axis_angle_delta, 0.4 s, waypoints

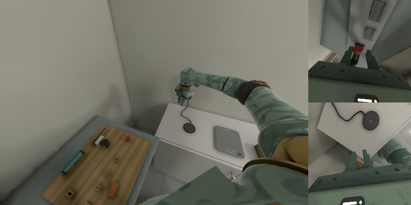R 509 -421 1050, 1 0 -100, -100 -9 -1, 20. L 170 621 967, -16 22 -96, -41 -90 -14, 40. Base. Camera 104 -34 1527, 68 -31 -67, -41 -91 0

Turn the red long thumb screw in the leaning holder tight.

right position: 0.0 0.0 0.0
left position: 0.8 1.5 -4.0; rotation: -0.89 0.14 -0.43 0.1; gripper: 4.0
base: 0.0 0.0 0.0
